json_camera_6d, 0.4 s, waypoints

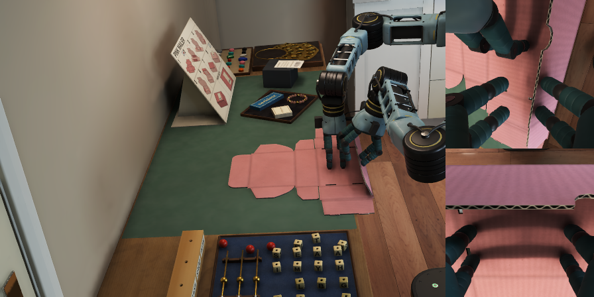R 322 18 1663, 11 88 47, -9 48 -87, 92, tips 19 -53 132, 19 55 131, -19 54 131, -19 -55 131. L 350 18 1541, -29 83 47, 96 25 15, 32, tips 19 29 130, 19 -19 129, -19 -19 129, -19 25 130. Base. Camera 1640, -11 -88 -46
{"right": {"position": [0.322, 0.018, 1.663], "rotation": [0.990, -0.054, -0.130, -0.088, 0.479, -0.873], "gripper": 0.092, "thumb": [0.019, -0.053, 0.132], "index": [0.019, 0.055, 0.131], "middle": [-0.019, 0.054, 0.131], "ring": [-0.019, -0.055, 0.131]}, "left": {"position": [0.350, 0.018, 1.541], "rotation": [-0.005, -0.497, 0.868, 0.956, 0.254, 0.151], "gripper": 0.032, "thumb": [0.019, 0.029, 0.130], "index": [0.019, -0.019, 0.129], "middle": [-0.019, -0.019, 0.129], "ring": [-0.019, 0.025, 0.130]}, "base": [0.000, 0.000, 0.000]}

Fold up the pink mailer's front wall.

{"right": {"position": [0.324, 0.024, 1.668], "rotation": [0.991, -0.058, -0.123, -0.079, 0.492, -0.867], "gripper": 0.091, "thumb": [0.019, -0.053, 0.132], "index": [0.019, 0.055, 0.131], "middle": [-0.019, 0.054, 0.131], "ring": [-0.019, -0.054, 0.131]}, "left": {"position": [0.321, 0.033, 1.550], "rotation": [-0.004, -0.497, 0.868, 0.952, 0.264, 0.155], "gripper": 0.052, "thumb": [0.019, 0.036, 0.131], "index": [0.019, -0.035, 0.131], "middle": [-0.019, -0.035, 0.131], "ring": [-0.019, 0.035, 0.131]}, "base": [0.000, 0.001, 0.000]}
